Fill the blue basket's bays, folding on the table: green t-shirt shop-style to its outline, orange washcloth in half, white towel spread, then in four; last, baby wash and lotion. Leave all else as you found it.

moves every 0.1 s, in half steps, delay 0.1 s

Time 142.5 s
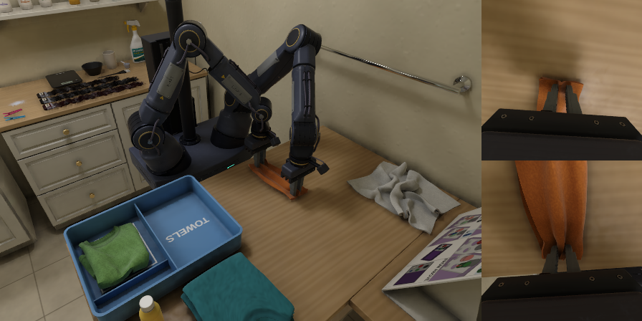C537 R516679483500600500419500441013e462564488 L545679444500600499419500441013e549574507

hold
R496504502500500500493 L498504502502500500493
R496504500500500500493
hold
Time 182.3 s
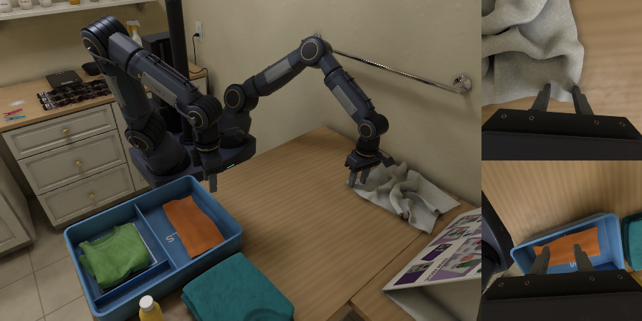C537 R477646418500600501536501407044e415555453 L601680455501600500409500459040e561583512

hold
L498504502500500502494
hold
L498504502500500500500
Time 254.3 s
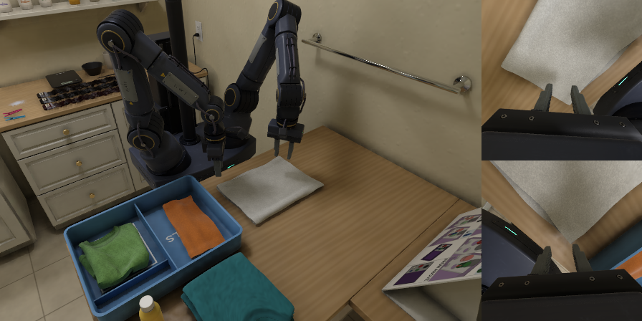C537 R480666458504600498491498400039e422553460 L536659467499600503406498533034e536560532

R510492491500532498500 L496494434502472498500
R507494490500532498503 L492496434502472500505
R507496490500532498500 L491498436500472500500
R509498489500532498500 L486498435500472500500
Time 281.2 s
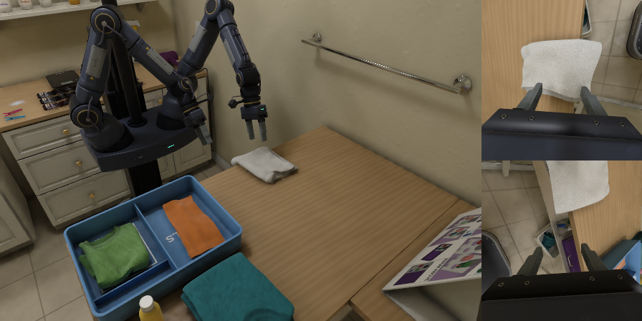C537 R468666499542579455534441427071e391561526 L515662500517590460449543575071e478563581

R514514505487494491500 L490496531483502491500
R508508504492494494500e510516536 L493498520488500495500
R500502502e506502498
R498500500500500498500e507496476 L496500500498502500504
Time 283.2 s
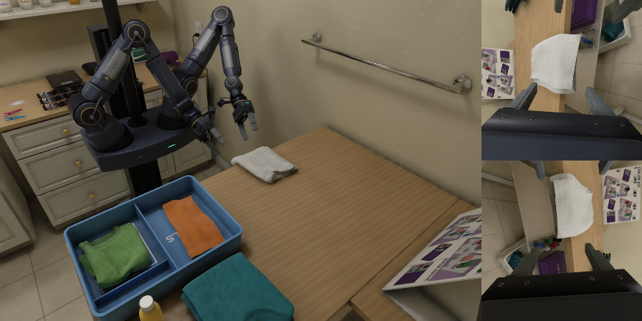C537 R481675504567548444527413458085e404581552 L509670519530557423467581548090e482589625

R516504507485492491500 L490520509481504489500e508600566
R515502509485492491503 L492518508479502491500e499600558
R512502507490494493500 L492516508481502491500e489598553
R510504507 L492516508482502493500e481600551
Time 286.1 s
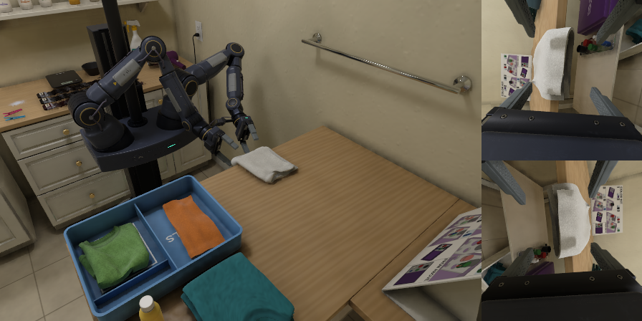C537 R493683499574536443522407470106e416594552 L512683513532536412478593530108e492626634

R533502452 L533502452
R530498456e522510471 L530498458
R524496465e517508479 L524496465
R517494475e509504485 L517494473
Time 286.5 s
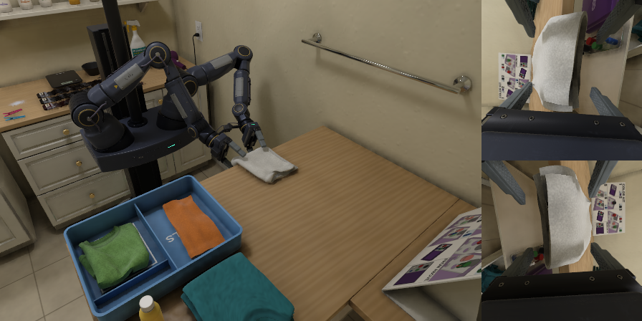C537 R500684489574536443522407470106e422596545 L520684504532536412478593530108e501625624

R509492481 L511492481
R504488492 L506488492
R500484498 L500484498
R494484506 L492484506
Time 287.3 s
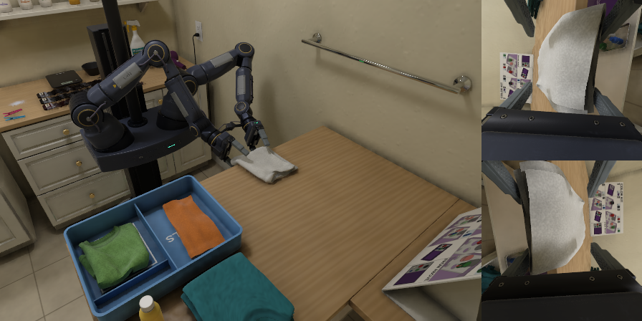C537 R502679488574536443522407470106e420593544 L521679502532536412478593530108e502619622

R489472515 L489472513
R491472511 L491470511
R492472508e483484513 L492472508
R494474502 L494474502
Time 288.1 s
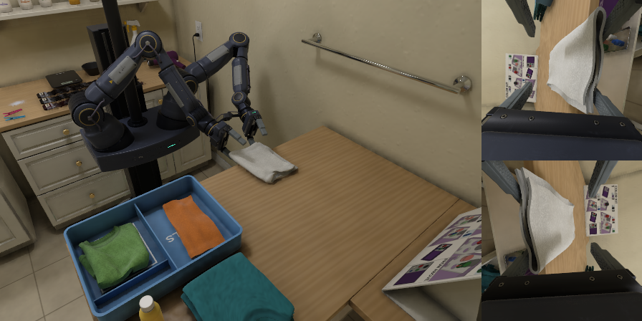C537 R500670490574536443522407470106e414587546 L519670504532536412478593530108e497610623

L500494498500500500500
hold
hold
R498502498500500500486 L498504500500500500484
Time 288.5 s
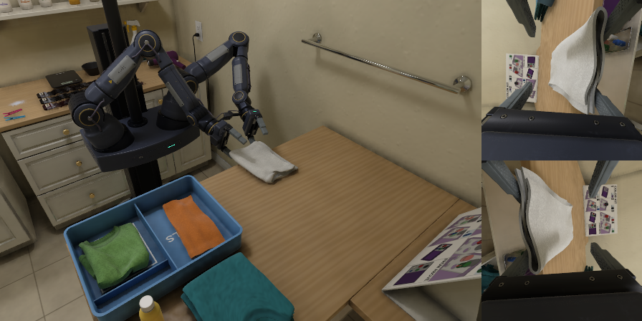C537 R500669490574536443522407470106e414586546 L520669504532536412478593530108e497610623

R498506498500500500468 L498508500500500500466
R498512500 L498512500
R498514502500500500460 L496512500500500500460
R496514502500500500460 L496512502500500500472
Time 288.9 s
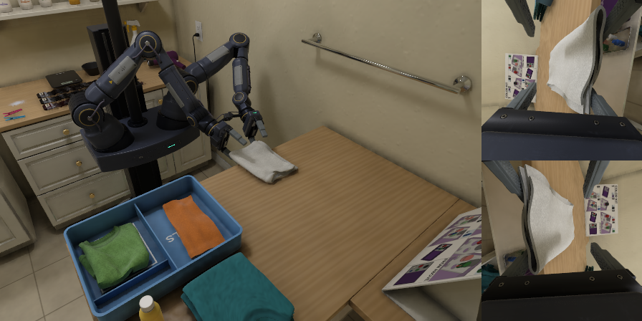C537 R500671490574536443522407470101e415587545 L520671504532536412478593530085e498611623

R494514502500500500460 L496514502500500500472
R494514504500500500471 L494514504
R494514504500500500472 L494514506500500500486
R494512506 L494512506
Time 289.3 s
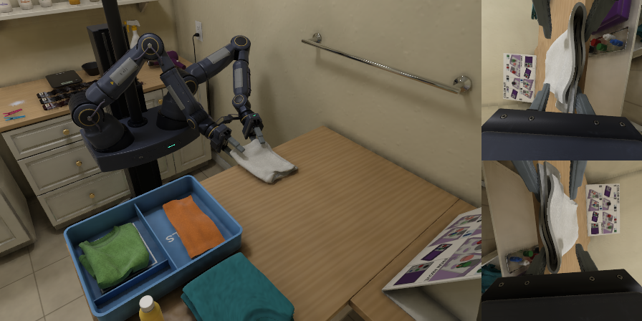C537 R500674490574536443522407470044e416589545 L519674504532536412478593530043e499614624

R492514506500500500488 L494512506500500498490
R494512504 L494510504500500498490
R494510504500500500491e505512510 L494510504500500500490
R496508504 L494508502500500500490
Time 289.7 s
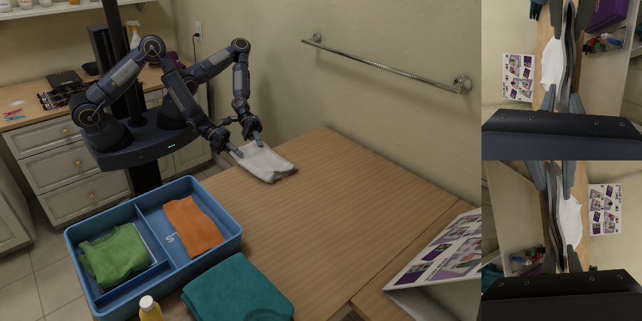C537 R499677491574537443522407470019e417591546 L518677505532536412478593530021e499618625

R496506504500500500494 L496508502500500500492
R496506502500500500494 L496506502500500500492
R496502500500500500495 L496502502500500500493
R496500500500500500495 L496500502500500500493
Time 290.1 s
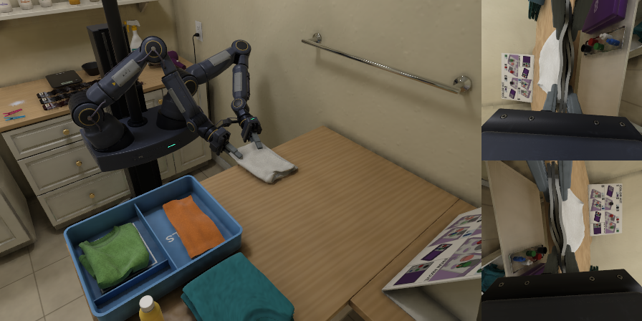C537 R499679492574536443522407470010e418592547 L518679506532536412478593530014e499620626

R496500500500500500495 L498498500500500500493
L498498500
hold
hold
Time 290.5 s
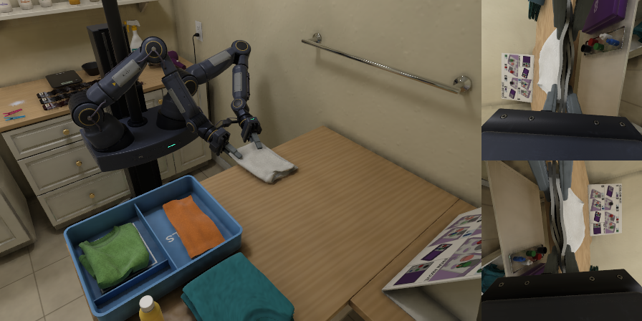C537 R498679492574536443522407470010e418592547 L518679506532536412478593530014e499620626

hold
R498498500
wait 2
R502486494502500502500 L502486496502500502500
R505474490504500502500 L505474490504500504500
R507464486506500504500 L507464486506500504500
R507462486506500504500 L509460485506500504500
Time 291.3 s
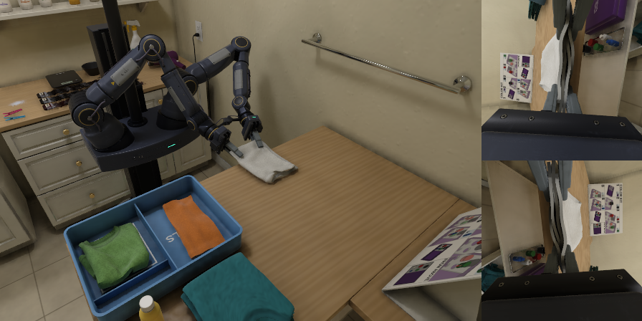C537 R499676491573538444523408468010e417590546 L519676505531538413476592532014e499615624

R509456483506500506500e481470487 L509456485506500504500
R509454483508500506500e481472489 L509456483506500504500
R509450483508500506500e479470489 L511452481506500504500
R509450479508500506500e479474491 L511448481508500506494
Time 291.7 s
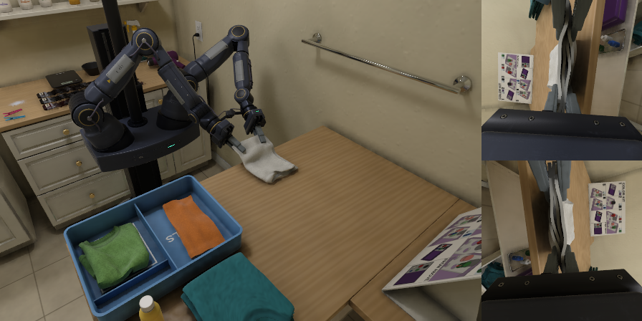C537 R502667487572543446526411463010e413584543 L521667501530543415474590536012e498601617

R507448476508500508500e480480501 L509446479508500506494
R505448476508500508500 L507446478508500506494
R505450480508500506500e485490511 L507450478508500506500
R505454480508500504500 L505454480508500506500
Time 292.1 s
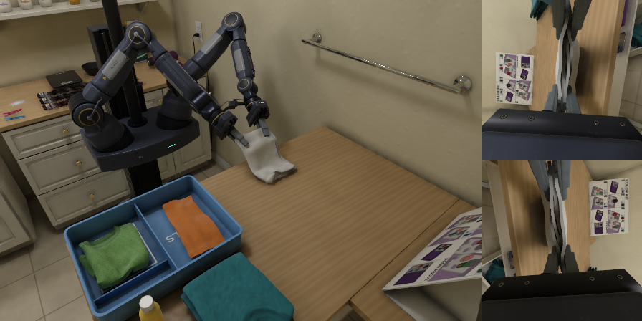C537 R504657483570550449531414459010e409579542 L523656497528549418470586541011e493586610

R503456478508500506500 L505454480508500506500
R500450470508500508500 L503448474508500506500
R498444466508500508500 L500442468510500507500
R496438462510500507500 L498440464510498507500
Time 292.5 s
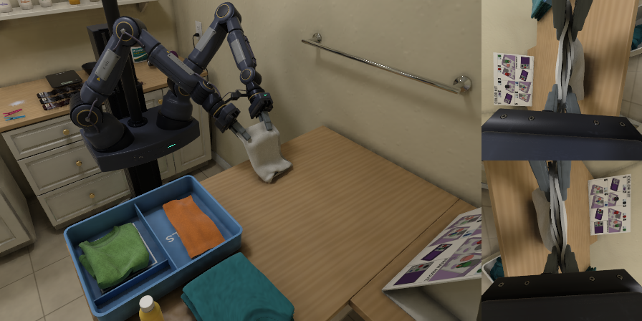C537 R505647477568555451534418454010e405570528 L524647492526555420466582546011e486575602

R494438460511500509500 L498438460510500507500
R492440456511500509500 L494440458512500507500
R490442455511500509500 L492440456512500507500
R485444451513500509500 L487442453512498507500
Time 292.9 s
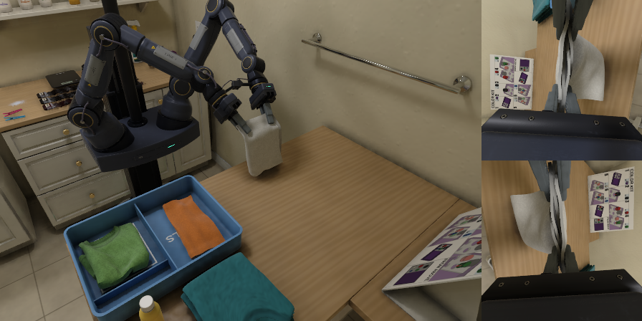C537 R505634469564562456538424448010e398564505 L524634483522562425462576552011e479566591

R483446447512498507500 L485446449513498509500
R479450443510498507500 L481450445513500509500
R475454441511500509500 L477454443512500507500
R473458439513500509500 L473458441510500507500
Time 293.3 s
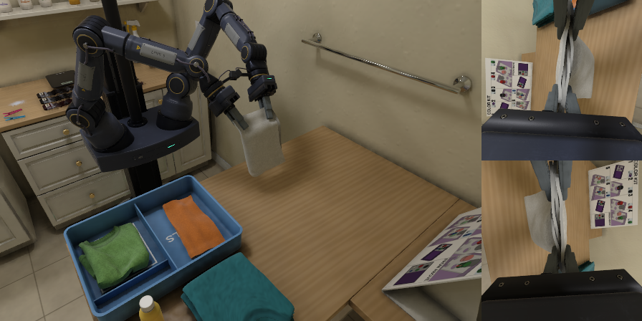C537 R502624458561569461542430442010e391563490 L521624472518570431457569558011e478563583

R469462438510500507500 L469462440510500507500
R466466436 L467466438
R462470436 L465470438
R460474436 L460474436
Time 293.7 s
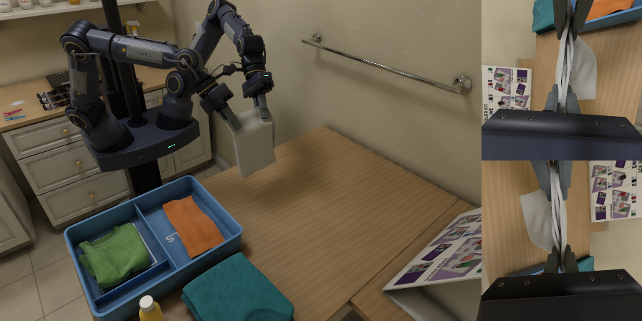C537 R496617445558574465545436438010e386564481 L515617459516574435455564562011e481565573

R458478436 L460478436
R458484436 L461484438
R459486438 L459486438
R459490438 L459490440
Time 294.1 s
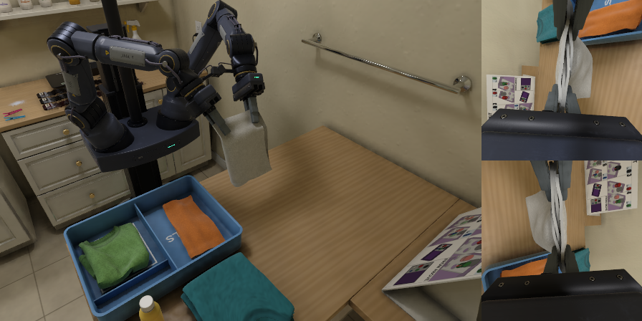C537 R488613431558574465545435438010e379564476 L507613445516574434455564562011e482566562

R459492440 L459492440
R459496440 L459496442
R459498442 L459496442
R459500444 L461498444
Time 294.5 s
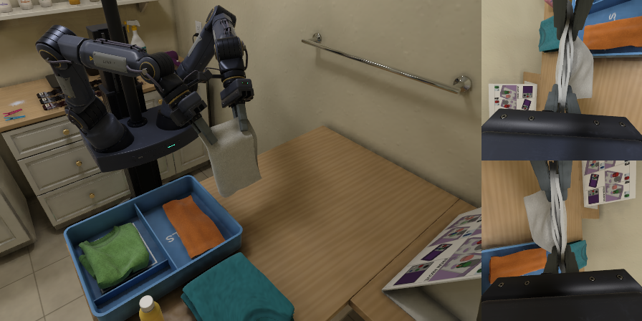C537 R480612418558574465545435438010e374565471 L499612433516574434455564562011e481568551

R459500446 L461502448
R461502446 L461504450
R461504448 L463504450
R463506452 L465506452
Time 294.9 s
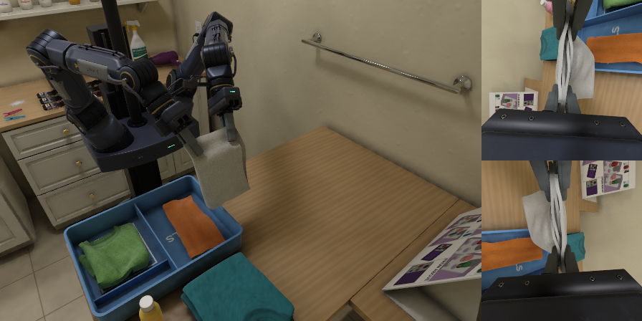C537 R472612407558574465545435438010e370566467 L491612421516574434455564562011e478571539

R465506454 L467506454
R468508456 L468506456
R470508458 L472506459
R470508460 L472508461
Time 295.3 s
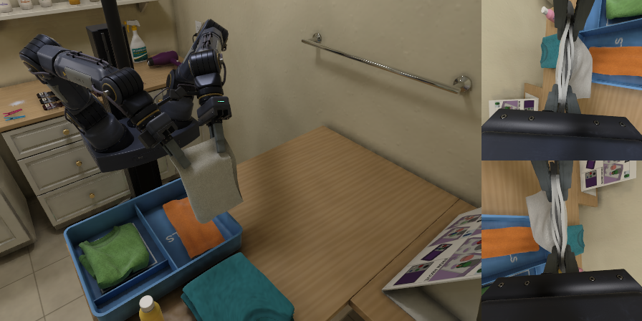C537 R465614397558574465545435438010e366569463 L484614411516574435455564562011e475575529

R472508463 L474508463
R476508465 L476508467
R478508467 L478508471
R478508471 L481508473
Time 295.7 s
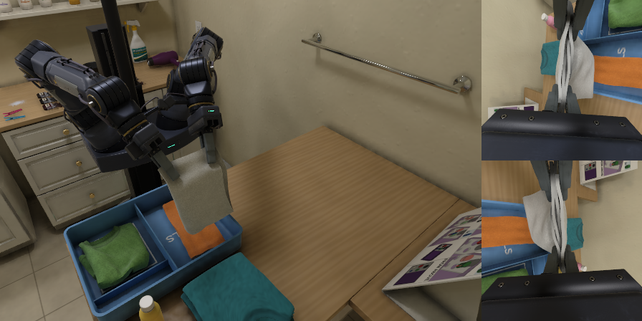C537 R460616389558574465545435438010e365571459 L479616403516574434455564562011e470579521

R483504477 L483506477
hold
R498500500
R500498504
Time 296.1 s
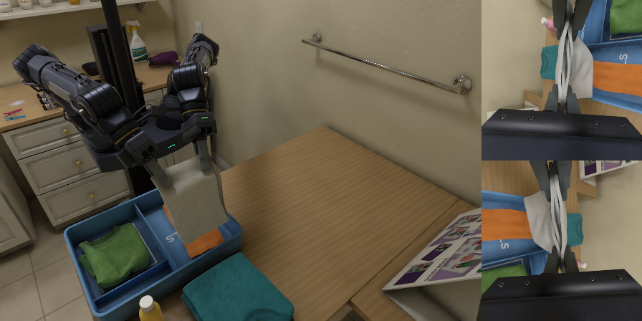C537 R457617385558574465545435438010e364573457 L476617399516574434455565562011e467582516

hold
hold
hold
hold
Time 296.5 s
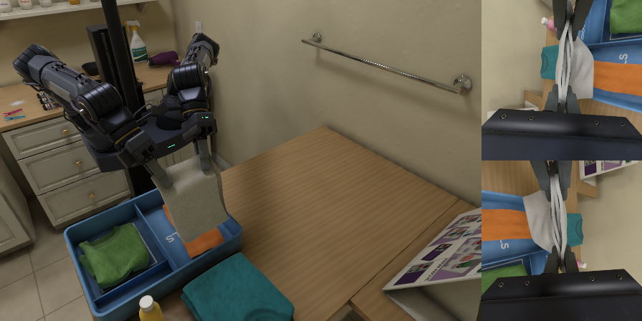C537 R457617385558574465545435438010e364573457 L476617399516574434455565562011e467582516

hold
hold
hold
hold
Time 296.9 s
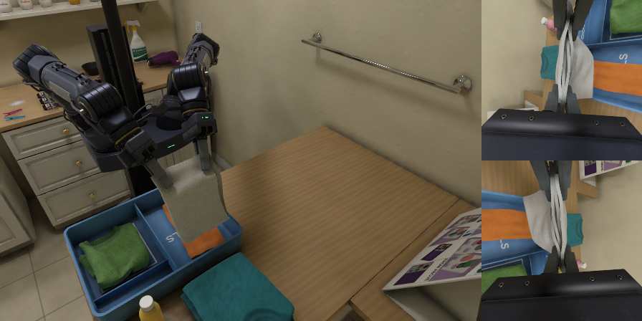C537 R457617385558574465545435438010e364573457 L476617399516574434455565562011e467582516

hold
hold
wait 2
R498506496 L500508496
R497516488 L499516488
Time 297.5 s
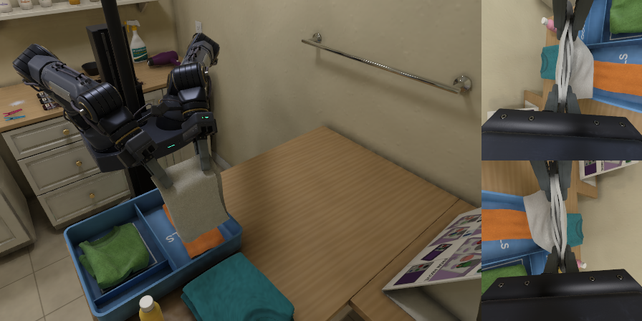C537 R457618384558574465545435438010e364573457 L476618398516574434455565562011e467582515

R499528482 L501528482
R501534482 L503534484
R503540486 L505540488
R505542490 L506544492
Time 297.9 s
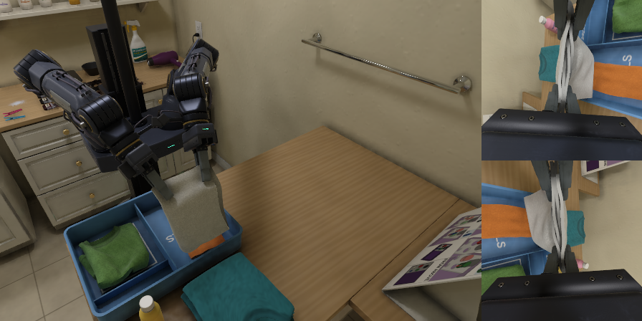C537 R457624381558574465545435438010e365576454 L477624394516574434455565562011e467586512

R506544492 L506544494
R504542496 L504542498
R496538504 L498538506
R491534515 L493534514
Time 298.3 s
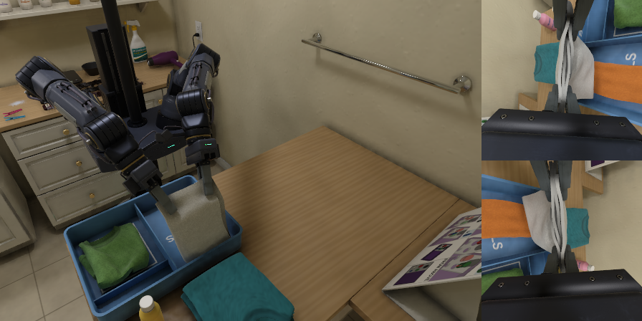C537 R458633379558574465545435438010e366579452 L477633393516574434455565562011e468589510

R483526525 L485526525
R478524531 L478526533
R472522536 L474522539
R470528540502500502500 L470526542
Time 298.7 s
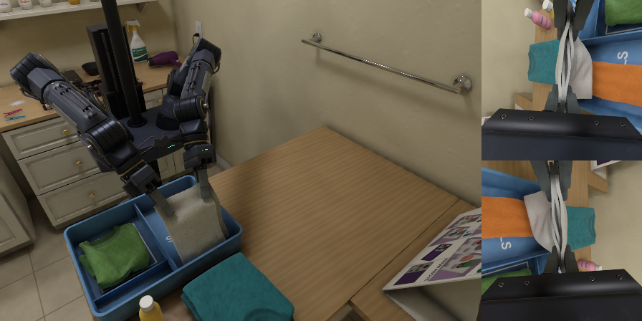C537 R455639383558573465545435438010e363577453 L474639397516574434455565561011e469585513

R470532544 L470532544502500502500
R470538544504500504500 L470538544504500504500
R468544544506500506500 L470546546506500504500
R468548542508500508500 L470550546510500505500e502496508
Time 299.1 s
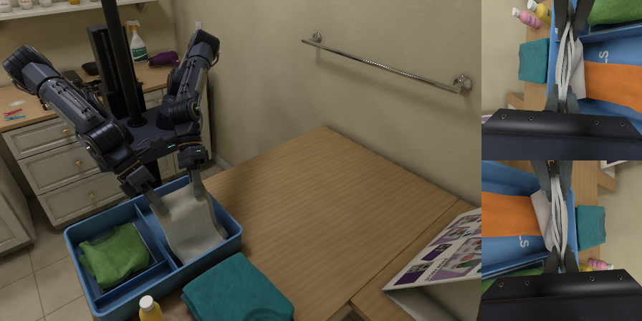C537 R448648393557575467546437437010e357573456 L467648407515575435454563563011e467579519

R470554542510500507500 L470554544512500507500e508502502
R472556540513500509500 L474556539513500509500
R474556535515500511500 L476558537515500509500
R476554533515500511500 L476556535517500511500
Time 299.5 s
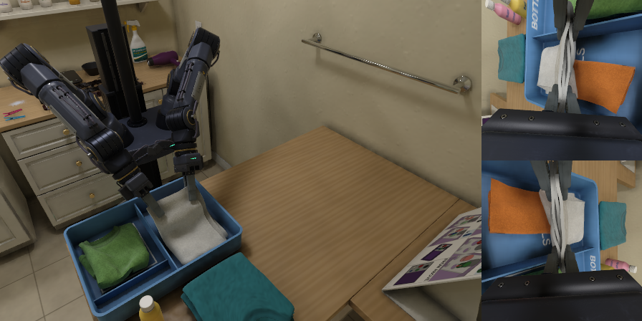C537 R443658400553580472549444433010e356572457 L462658414511580441451556567011e468579519

R480548529515500511500 L480548531515500511500
R481542527513500511500 L483542527513500509500
R485534521511500509500 L487534521512500507500
R489526517508500508500 L489526517510500507500
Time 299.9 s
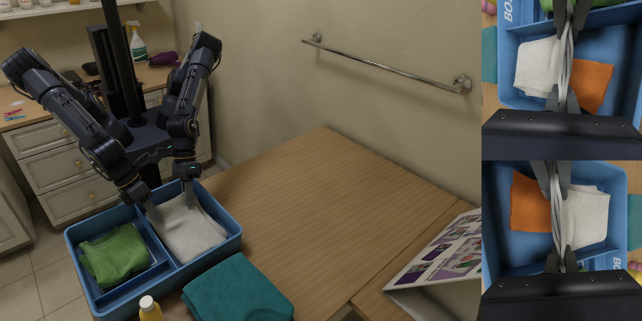C537 R439669406547586480553455428010e357574454 L458668420505586449448546572011e470582517

R493516510506500506500 L493516512508500506500
R496510506504500504500 L496510508506500504500
L498506504
L500502504
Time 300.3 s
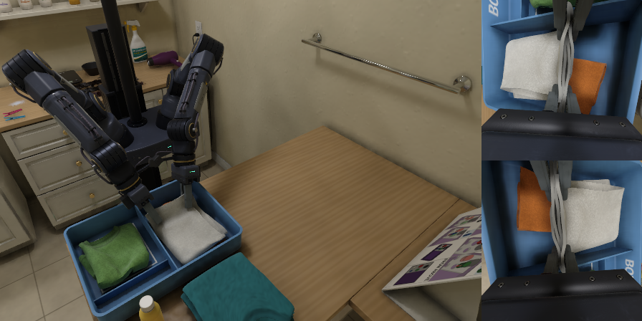C537 R438672407544588483554459426010e358576453 L457671421503588453446541574011e471583517

hold
hold
R498498504502500500515 L500500504500500502514
R498498506502500502528 L498500508502500502527
R496498508504500504500 L497500510504500504500
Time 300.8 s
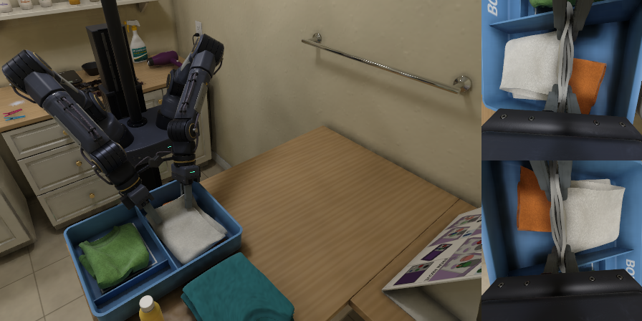C537 R438671407545588484554459426010e358576453 L457671421503588452446541573011e471583517

R495498510506500506500 L495500510508500506500
R491500515510500507500 L493500512510500507500
R489500519515500511500 L489500515515500509500
R487500521517500513500 L485498519517500513500
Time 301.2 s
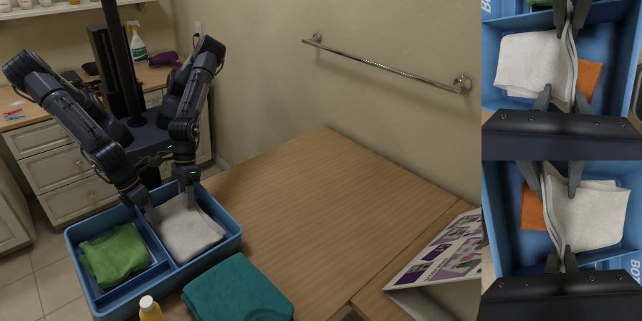C537 R436672409542590487555464425015e358576453 L456672423500590457445536575038e473584517

R487498523519500513500 L485498523519500515500
R485498523519500515500 L483498525519500515500
R485496523519500515500 L483498523519500515500
R485498521519500513500 L485498521517500513500
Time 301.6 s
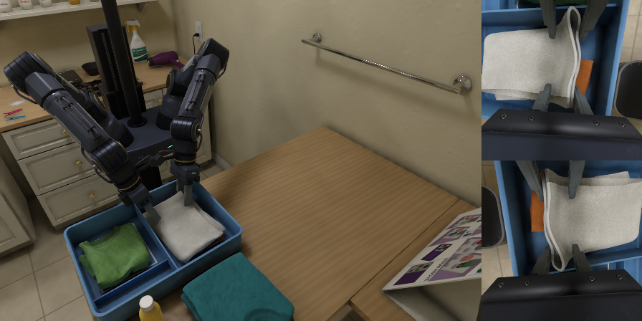C537 R434672413533595499558480421038e359576453 L453672427491595469442520579038e476587516

R487498521517500511500 L487496521517500511500
R489492517513500509500 L491494517513500509500
R493486514508500508500 L491488515510500507500
R495476510504500504500 L495476510
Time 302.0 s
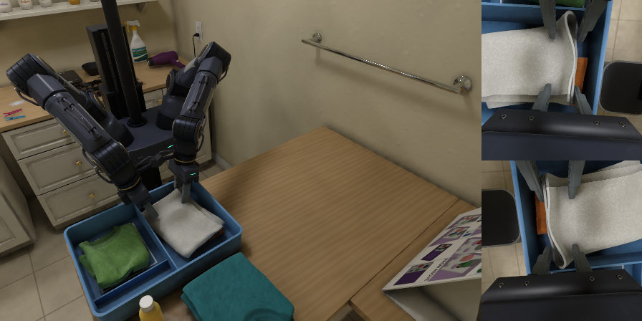C537 R431671416525596511559494419038e361577452 L450671430483596480441506580038e477589515

R496466508 L494464508
R496450504 L498450506498500498500
R498438504496500498500 L498440504496500498500
R500430504494500496500 L498432502494500496500
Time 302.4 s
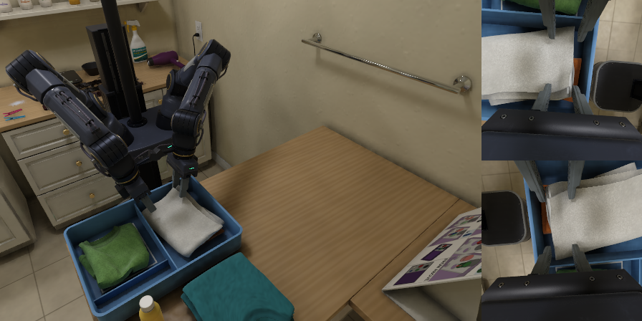C537 R430665418523596512559496419038e360575454 L449664432482597482441504581038e476587517

R500430504494500494500 L498430502494500494500
R500438502494500494500 L500436502494500496500
R500450502 L500450502496500498500
R500468502498500498500 L500468502
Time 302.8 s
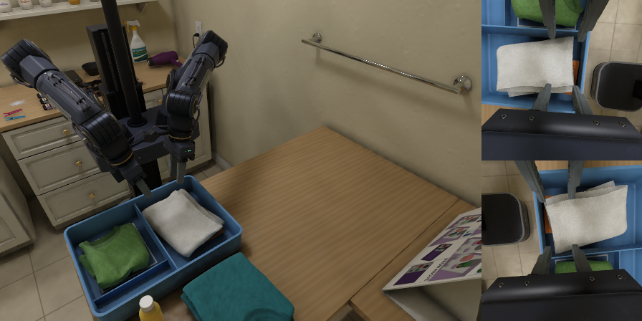C537 R430650418527596508558490419038e355569460 L449650432484596477441509580038e474580522

R500488502
hold
hold
hold
hold
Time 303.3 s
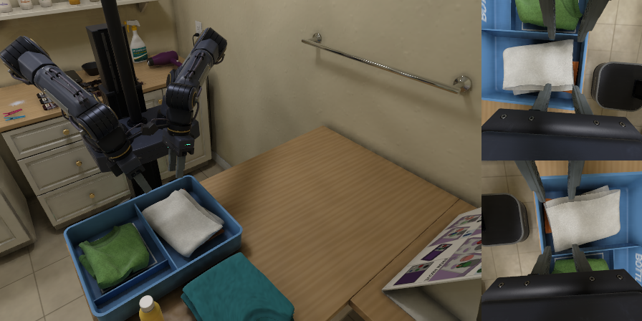C537 R430647418527596507558490419038e355569461 L449647432485596477441510580038e474580522

R500498504 L502500504
hold
L502498504
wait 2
R498494498500510496505 L505494514502494498504
